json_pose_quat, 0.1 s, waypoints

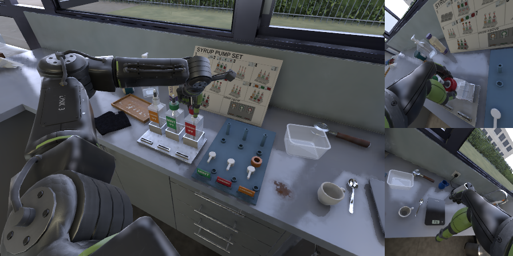R 585 -108 372, 0 0 -100, 100 0 0, 96, tips 15 -12 123, 21 106 124, 4 106 125, -13 107 122, -28 104 102. L 461 483 170, -1 0 -100, -48 -88 1, 29, tips 16 -25 124, 24 -69 125, 6 -68 125, -10 -42 56, -22 -41 51. Base. Head 48 41. Camera 80 65 577, 50 56 -66, 74 -67 0
{"right": {"position": [0.585, -0.108, 0.372], "rotation": [0.001, -0.707, -0.707, 0.001], "gripper": 0.096, "thumb": [0.015, -0.012, 0.123], "index": [0.021, 0.106, 0.124], "middle": [0.004, 0.106, 0.125], "ring": [-0.013, 0.107, 0.122], "little": [-0.028, 0.104, 0.102]}, "left": {"position": [0.461, 0.483, 0.170], "rotation": [0.003, 0.969, -0.245, -0.003], "gripper": 0.029, "thumb": [0.016, -0.025, 0.124], "index": [0.024, -0.069, 0.125], "middle": [0.006, -0.068, 0.125], "ring": [-0.010, -0.042, 0.056], "little": [-0.022, -0.041, 0.051]}, "base": [0.000, 0.000, 0.000], "head": [0.840, 0.712]}

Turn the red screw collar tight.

{"right": {"position": [0.585, -0.107, 0.372]}, "left": {"position": [0.461, 0.484, 0.171], "rotation": [0.002, 0.884, -0.467, -0.004], "gripper": 0.014, "thumb": [0.018, -0.059, 0.110], "index": [0.022, -0.051, 0.120], "middle": [0.006, -0.053, 0.118], "little": [-0.021, -0.041, 0.051]}, "head": [0.825, 0.714]}
